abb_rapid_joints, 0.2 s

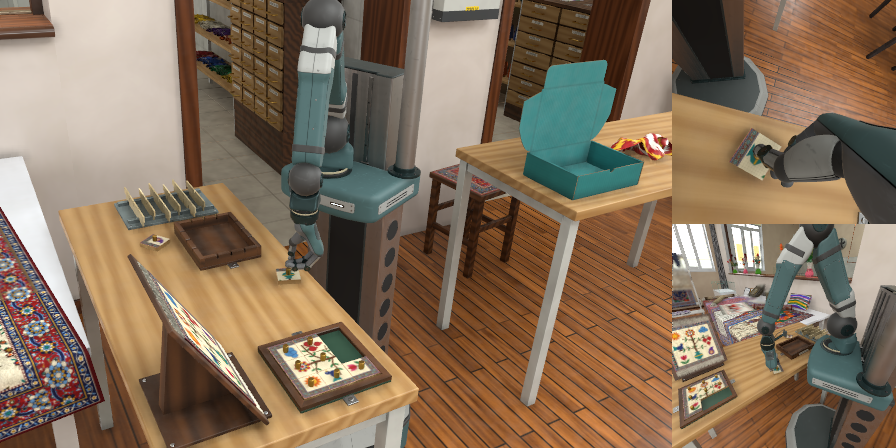R joints -27 18 140 22 -99, 345 103 54, 35 -49 -80, -47 65 -60, 0, tips 51 50 116, 20 42 117, 5 41 112. Torso joints 630. Base. Camera 1399 936 864, -74 -49 -46, -58 82 5
MoveAbsJ [-26.7,18.3,139.6,21.9,-99.1], vmax, fine, tool0;
g_MoveTo 0.0;
Set_thumb [50.9,50.2,115.8];
Set_index [20.1,42.4,117.4];
Set_middle [4.8,41.1,112.0];
Set_torso [629.7];
Set_base [0.0,0.0,0.0];

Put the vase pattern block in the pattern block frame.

MoveAbsJ [-25.8,19.1,141.0,20.0,-100.2], vmax, fine, tool0;
Set_thumb [50.7,50.1,115.9];
Set_index [20.1,42.7,117.8];
